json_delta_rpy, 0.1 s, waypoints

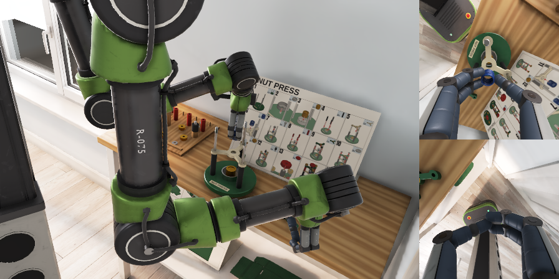R 422 -255 120, 0 0 -100, -28 -96 0, 0, tips 0 -4 128, 12 3 131, -12 5 130. L 504 114 186, -1 0 -100, 70 71 0, 15, tips 0 16 145, 12 -16 146, -12 -16 147. Base. Camera -88 -629 770, 47 70 -55, 85 -52 7

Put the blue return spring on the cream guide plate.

{"right": {"position": {"x": -0.3, "y": -0.2, "z": -0.7}, "rotation": {"roll": -0.1, "pitch": 0.4, "yaw": 0.3}, "thumb": {"thumb_x": 0.0, "thumb_y": 0.5, "thumb_z": -0.1}, "index": {"index_x": 0.0, "index_y": -0.8, "index_z": -0.4}, "middle": {"middle_x": 0.0, "middle_y": -0.5, "middle_z": -0.3}}, "left": {"position": {"x": -0.1, "y": 0.1, "z": -14.0}, "rotation": {"roll": -0.1, "pitch": -0.2, "yaw": 0.0}, "grip": 0.00, "thumb": {"thumb_x": 0.0, "thumb_y": -7.2, "thumb_z": -2.6}, "index": {"index_x": 0.0, "index_y": 5.5, "index_z": -2.0}, "middle": {"middle_x": 0.0, "middle_y": 6.8, "middle_z": -2.1}}}
